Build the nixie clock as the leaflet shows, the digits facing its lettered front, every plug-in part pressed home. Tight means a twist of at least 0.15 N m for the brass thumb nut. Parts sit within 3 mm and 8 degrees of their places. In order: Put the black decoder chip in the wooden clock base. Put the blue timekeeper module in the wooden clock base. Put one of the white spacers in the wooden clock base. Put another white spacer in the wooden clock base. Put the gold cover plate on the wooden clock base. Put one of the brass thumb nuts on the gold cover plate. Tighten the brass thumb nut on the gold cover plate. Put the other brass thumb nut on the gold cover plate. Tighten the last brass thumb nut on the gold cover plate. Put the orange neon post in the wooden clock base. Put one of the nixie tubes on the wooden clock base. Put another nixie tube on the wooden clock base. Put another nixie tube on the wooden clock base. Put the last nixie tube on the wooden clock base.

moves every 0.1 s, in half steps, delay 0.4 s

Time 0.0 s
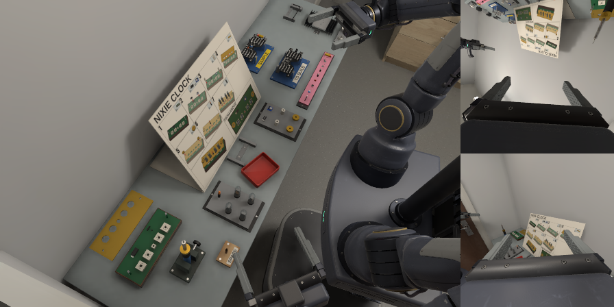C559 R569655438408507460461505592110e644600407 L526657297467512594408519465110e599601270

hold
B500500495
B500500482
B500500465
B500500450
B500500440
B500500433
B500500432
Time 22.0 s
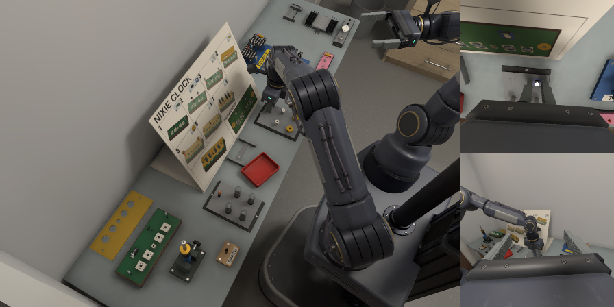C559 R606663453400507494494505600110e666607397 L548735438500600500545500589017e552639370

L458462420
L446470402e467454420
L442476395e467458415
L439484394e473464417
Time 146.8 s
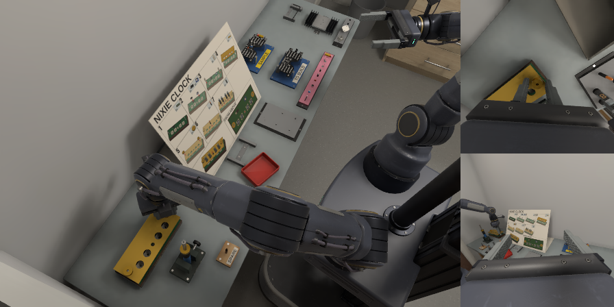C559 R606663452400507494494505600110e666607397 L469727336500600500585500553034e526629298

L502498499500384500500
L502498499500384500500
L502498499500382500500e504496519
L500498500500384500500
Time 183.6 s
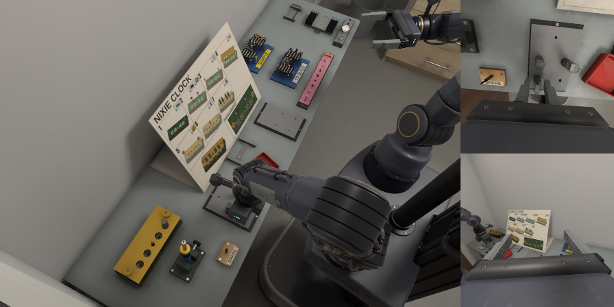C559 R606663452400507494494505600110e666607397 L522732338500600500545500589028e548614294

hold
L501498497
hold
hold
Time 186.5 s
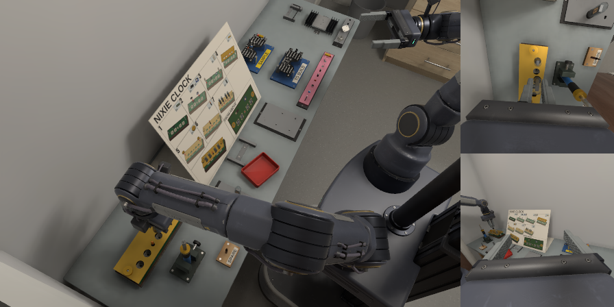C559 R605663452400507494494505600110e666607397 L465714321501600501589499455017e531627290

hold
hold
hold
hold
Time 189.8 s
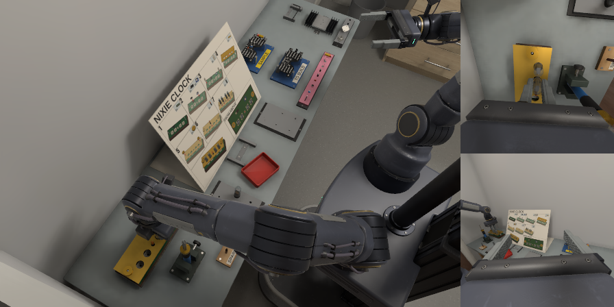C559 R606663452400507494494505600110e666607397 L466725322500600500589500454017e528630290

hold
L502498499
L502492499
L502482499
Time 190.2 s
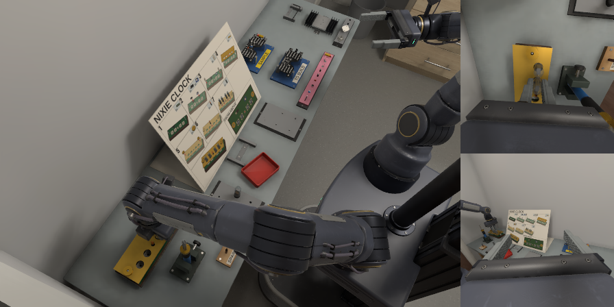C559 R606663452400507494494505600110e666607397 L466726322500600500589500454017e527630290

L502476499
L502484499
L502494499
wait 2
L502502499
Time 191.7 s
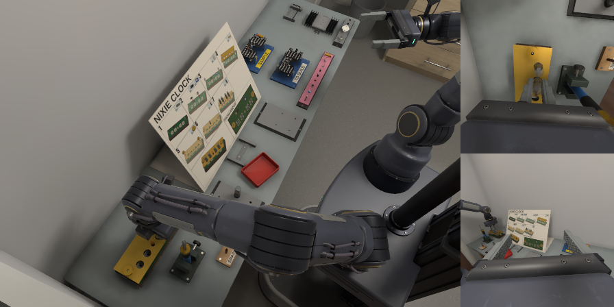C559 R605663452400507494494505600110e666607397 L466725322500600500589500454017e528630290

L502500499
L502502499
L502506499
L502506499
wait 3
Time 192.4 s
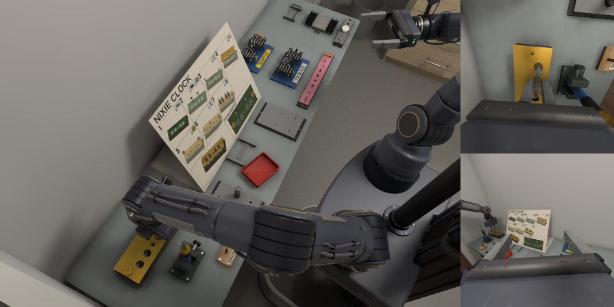C559 R606663452400507494494505600110e666607397 L466726322500600500589500454017e527630290

L502502499
L502506499
L502508499
L502510499
L502514499
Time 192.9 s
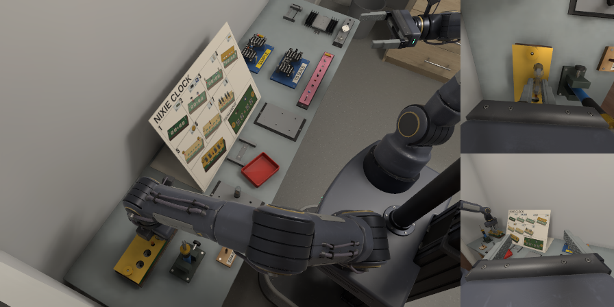C559 R606663452400507494494505600110e666607397 L466726322500600500589500454017e527630290

L502516499
L502518499
L502516499
hold
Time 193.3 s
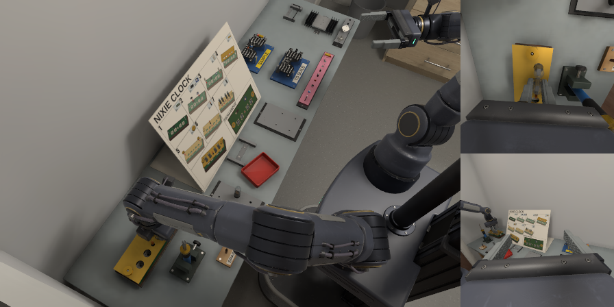C559 R606663452400507494494505600110e666607397 L466727322499600500589501454017e527630290

hold
L502510499
L502506499
L502500499
L502496499
L502494499
hold
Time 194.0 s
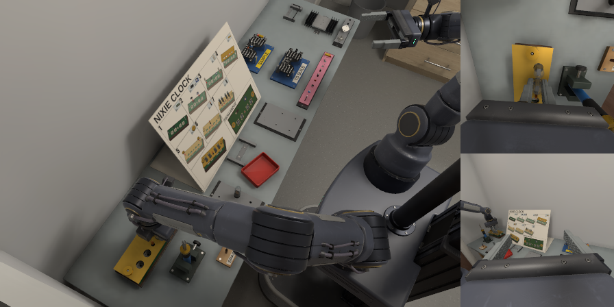C559 R606663452400507494494505600110e666607397 L466727322500600500589500454017e527630290

hold
L502494499500500500511
hold
hold
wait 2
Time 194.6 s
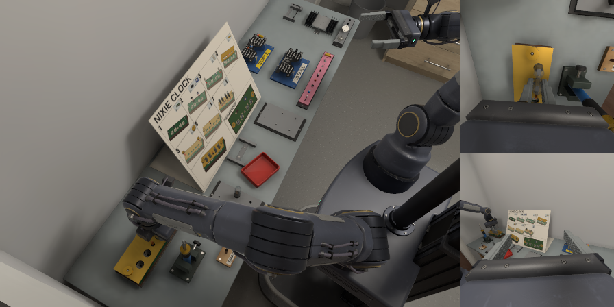C559 R605663452400507494494505600110e666607397 L466727322500600500589500454017e527630290

hold
hold
hold
hold
hold
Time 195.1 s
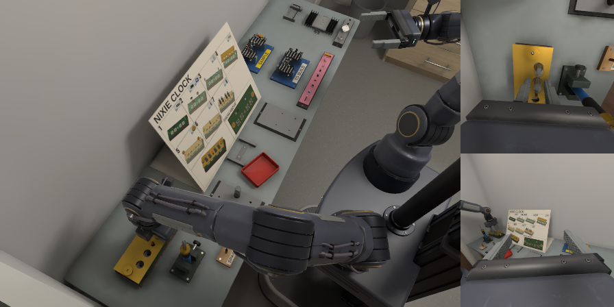C559 R606663452400507494494505600110e666607397 L466726322500600500589500454028e527630290

hold
hold
L503500498
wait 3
L500482500
L500464500
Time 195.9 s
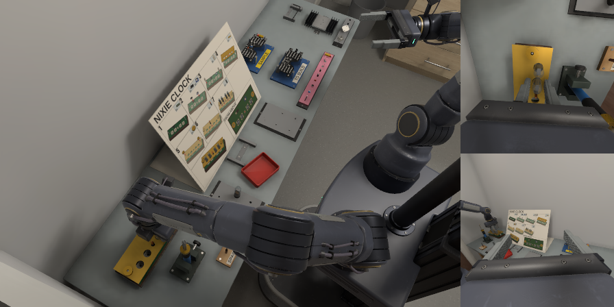C559 R606663452400507494494505600110e666607397 L466727321500600500589500454028e527630290

L503444501
L505434501
L510434506500506500500
L519448510500514500500
L534468519500526500500
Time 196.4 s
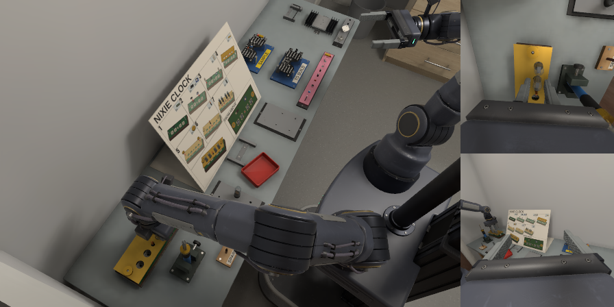C559 R605663452400507494494505600110e666607397 L466722321500600500589500454028e529628290

L549484529500538500500
L565494541500554500500
L580496551500568500500
L591498558500578500500
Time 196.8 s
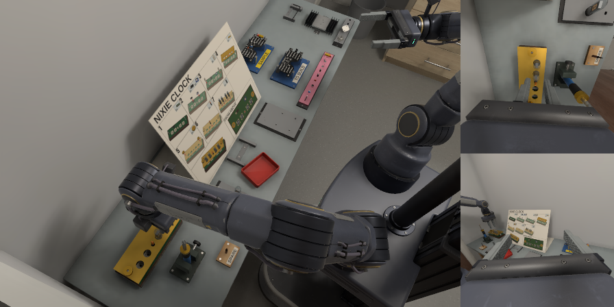C559 R605663452400507494494505600110e666607397 L468710323500600500585500448028e535623290

L596500562500582500500
L599500563500584500500e523488496
L597498560502584499500
L592498555501578497500
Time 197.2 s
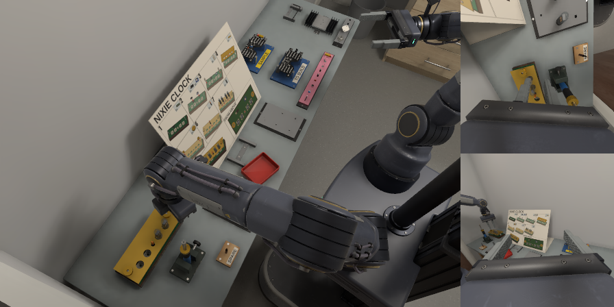C559 R606663452400507494494505600110e666607397 L483709333500600500556500417028e542619289

L584500553499570498500
L566506543500556500500
L551514533502544499500
L535530521502530499500
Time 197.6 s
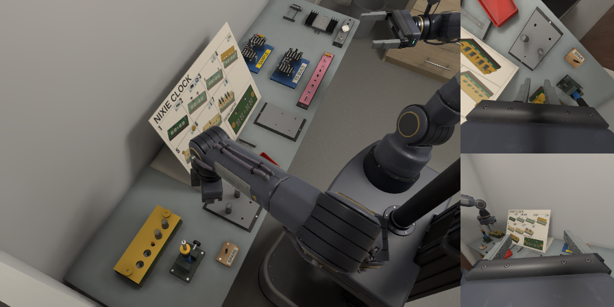C559 R606663452400507494494505600110e666607397 L504709346500600500497500400028e546616289

L521544513500520500500
L510546506500510500500
L504536502
L502520499
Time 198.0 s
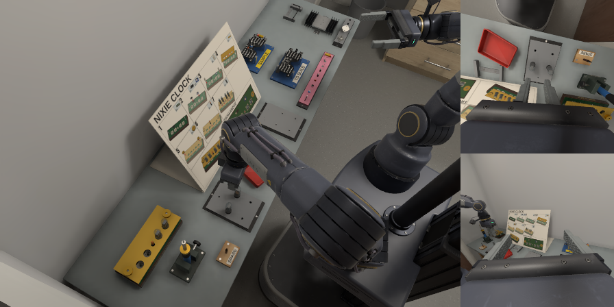C559 R606663452400507494494505600110e666607397 L517711354500600500459500409028e544617291

hold
hold
hold
hold
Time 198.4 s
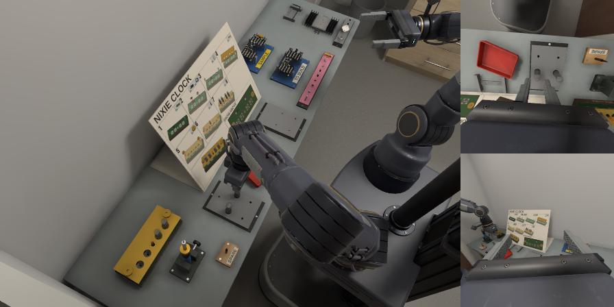C559 R606663452400507494494505600110e666607397 L519720356500600500453500412028e539619293

hold
L499500498
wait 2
L502498499
hold
L502502499
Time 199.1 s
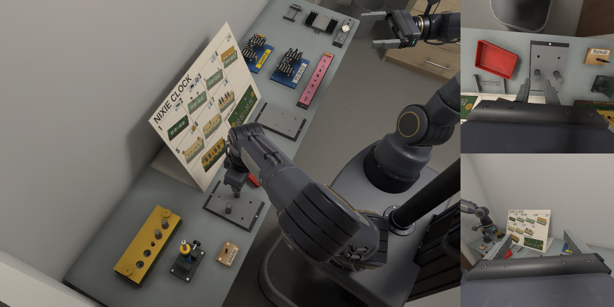C559 R606663452400507494494505600110e666607397 L518720356500600500453500412028e539619293

L502516499500498500500
L502532499
L501542497500498500500
L501544497
L500536500
L500524500
L502512499
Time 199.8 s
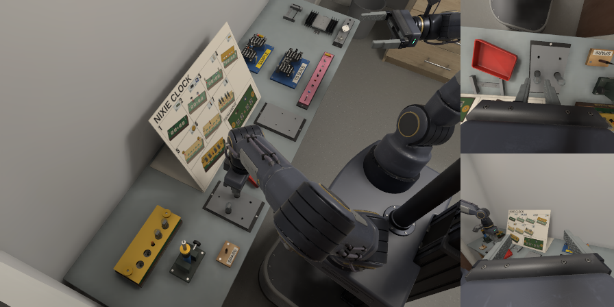C559 R606663452400507494494505600110e666607397 L519726355500600500454500411028e536622295

hold
hold
hold
L502498499500500500472
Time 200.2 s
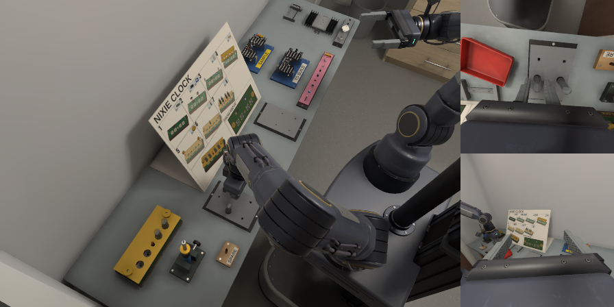C559 R606663452400507494494505600110e666607397 L518732356500600500455500411028e532624297

hold
hold
hold
hold
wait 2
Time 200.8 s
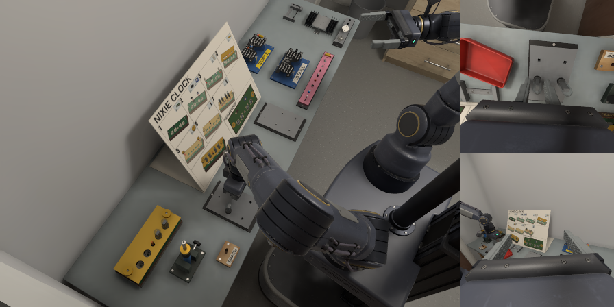C559 R606663452400507494494505600110e666607397 L519732356500600500455500411018e532624297

hold
L501488497
L501476497
L499462498500498500500
L498450497500494500500
L492432493500484500500
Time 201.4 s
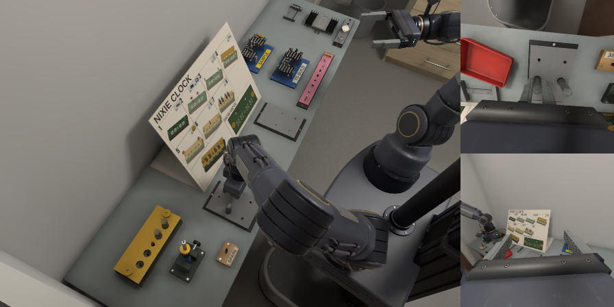C559 R606663452400507494494505600110e666607397 L518731356500600500455500411017e532624296

L485422486500474500500
L472426475500464500500
L459442466500458500500
L443460454500454500500
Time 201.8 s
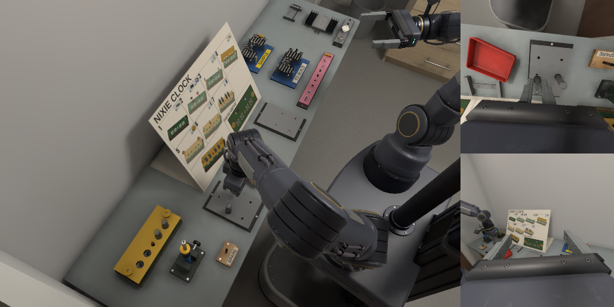C559 R606663452400507494494505600110e666607397 L518723355500600500458500409017e539619293

L433478444500450500500
L420490433500444500500
L412496428500440500500
L410500427498438501500
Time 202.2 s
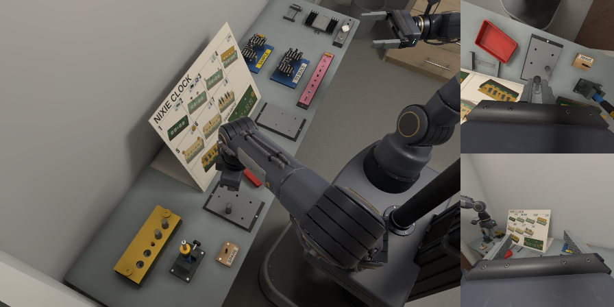C559 R606663452400507494494505600110e666607397 L511709350500600500484500401017e548615289

L407500427498436501500
L409500426498436501500
L409500426500438500500
L417500432500444500500
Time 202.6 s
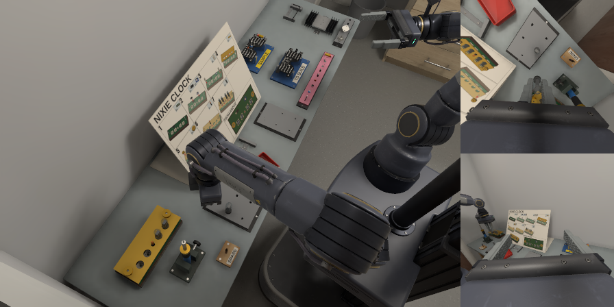C559 R606663452400507494494505600110e666607397 L491707334501600500531500405017e546617288

L426504439498448501500e461530492
L442516452499458503500
L457532465501466502500
L470548476500474500500
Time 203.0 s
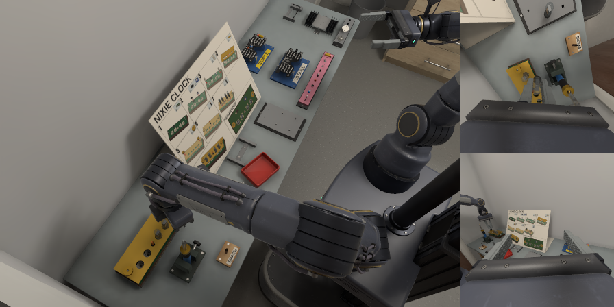C559 R606663452400507494494505600110e666607397 L471707319501600501570499428017e537622287

L482558485498482501500
L493552492498490501500
L499536498501496502500
L502516499
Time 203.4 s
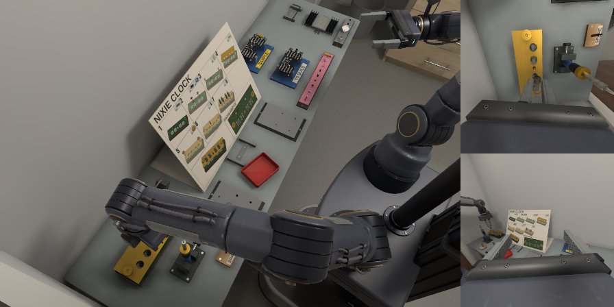C559 R606663452400507494494505600110e666607397 L461712311501600501585500448017e530628286

L503504498
hold
hold
hold
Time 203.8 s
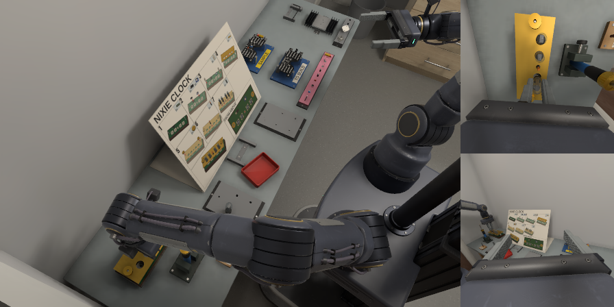C559 R605663452400507494494505600110e666607397 L460722310500600500589500454017e527631286

hold
hold
L503498501
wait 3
L500502500
L501506502
L503510501
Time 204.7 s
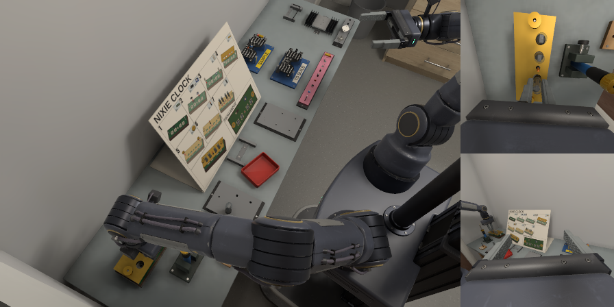C559 R605663452400507494494505600110e666607397 L460722310500600500589500454017e527631286

L504510500
L503506498
hold
hold
hold
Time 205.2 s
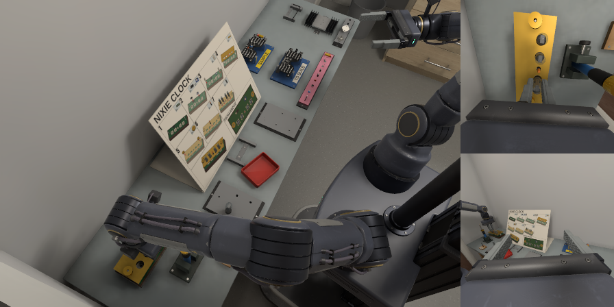C559 R605663452400507494494505600110e666607397 L460724310500600500589500454017e526632286

L502500499
L502504499
L502506499
L502506499
hold
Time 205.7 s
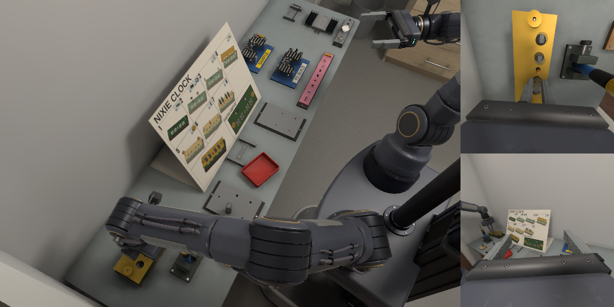C559 R606663452400507494494505600110e666607397 L460725310500600500589500454017e526632286

hold
hold
L503502501
L503504501
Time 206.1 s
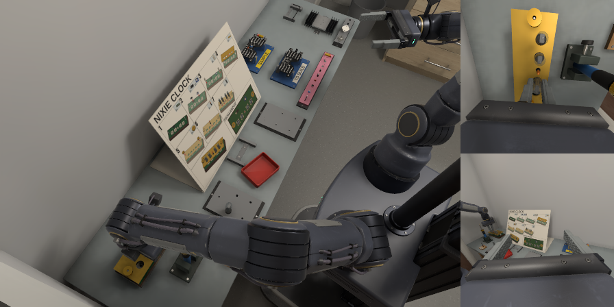C559 R605663452400507494494505600110e666607397 L460726310500600500589500454017e526633286

L502506499
L502510499
L502514499
L502518499
hold
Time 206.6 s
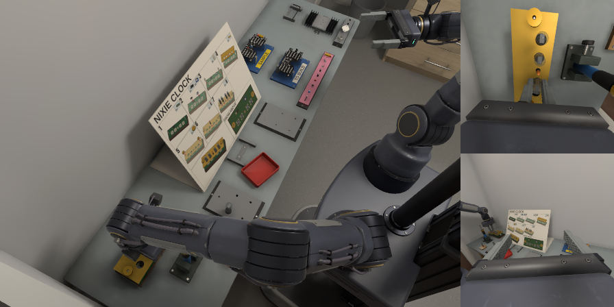C559 R606663452400507494494505600110e666607397 L460726310500600500589500454017e526633286

hold
L502510499
L502506499
L502500499
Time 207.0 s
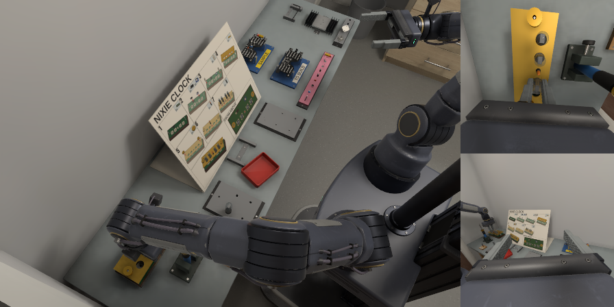C559 R606663452400507494494505600110e666607397 L460727310500600500589500454017e525633286

L502496499
L502494499
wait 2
L502494499500500500511
hold
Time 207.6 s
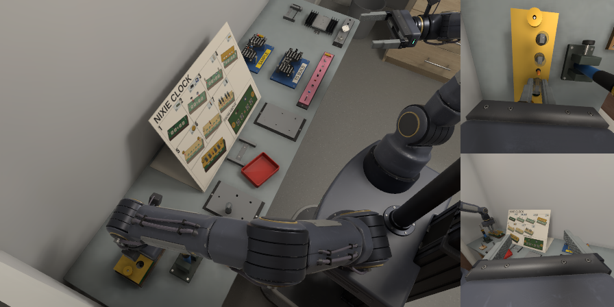C559 R605663452400507494494505600110e666607397 L460727310500600500589500454017e526633286

hold
hold
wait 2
L503500501
hold
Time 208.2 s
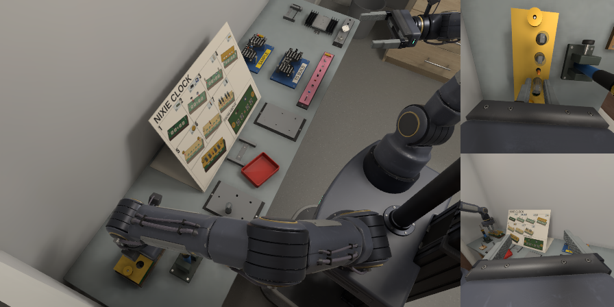C559 R606663452400507494494505600110e666607397 L460726310500600500589500454028e526632286

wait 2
L502482499
L502464499
L503442501
L505432501500496500500
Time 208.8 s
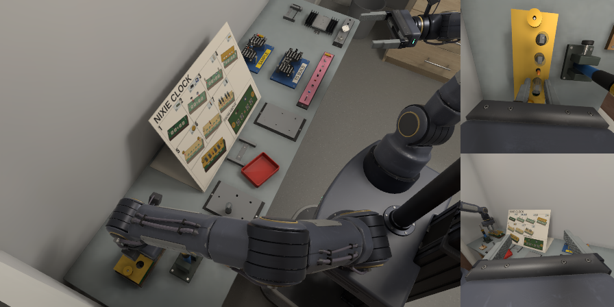C559 R605663452400507494494505600110e666607397 L460726310500600500589500454028e526633286

L510434506500486500500
L521448513500470500500
L534468519500450500500
L546486527500432500500
